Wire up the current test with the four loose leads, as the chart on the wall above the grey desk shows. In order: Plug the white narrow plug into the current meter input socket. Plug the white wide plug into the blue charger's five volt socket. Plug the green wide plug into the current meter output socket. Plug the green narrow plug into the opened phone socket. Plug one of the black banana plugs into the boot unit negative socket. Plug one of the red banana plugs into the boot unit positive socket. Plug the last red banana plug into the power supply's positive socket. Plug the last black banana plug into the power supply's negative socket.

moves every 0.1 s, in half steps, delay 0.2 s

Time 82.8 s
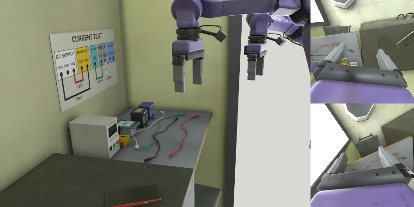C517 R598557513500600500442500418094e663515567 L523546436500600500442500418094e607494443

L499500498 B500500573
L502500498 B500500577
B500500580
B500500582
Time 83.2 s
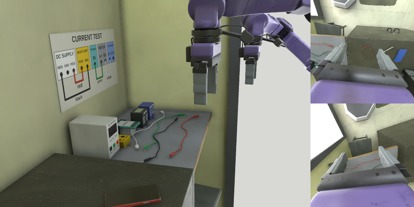C517 R587557495500600500463500407094e636515562 L532546402500600500463500407094e612494428

B500500583
B500500583
B500500582
B500500580
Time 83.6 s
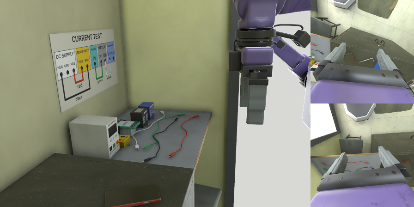C517 R580557474500600500487500401094e611515551 L550546370500600500487500401094e621494415

B500500577
B500500573
B500500568
B500500562
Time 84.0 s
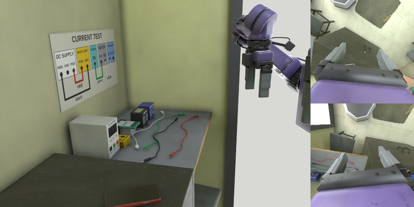C517 R579557455500600500508500400094e595515539 L571546348500600500508500400094e629494408

B500500556
B500500549
L499498502 B500500541
B500500532
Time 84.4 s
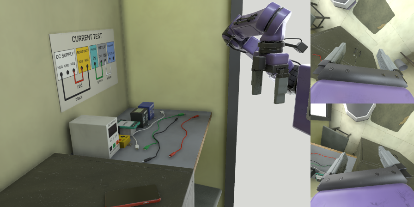C517 R581557439500600500526500403094e581515524 L592546332500600500525500403094e640494401

B500500524
L498500503 B500500515
R498500503 L496500502
B506500500
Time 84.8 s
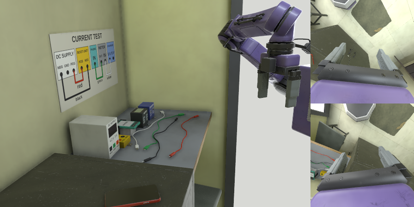C517 R583557431500600500535500406094e574515514 L604546326500600500534500406094e646494398

B517500499
B530500499
B541500500
B551500500
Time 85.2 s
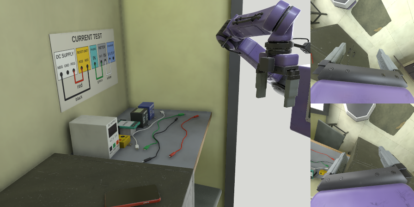C517 R578557430499600499535500406094e568515512 L599545324499600500534500406094e640494396

B558500500
B563500499
B565500499
B565500500
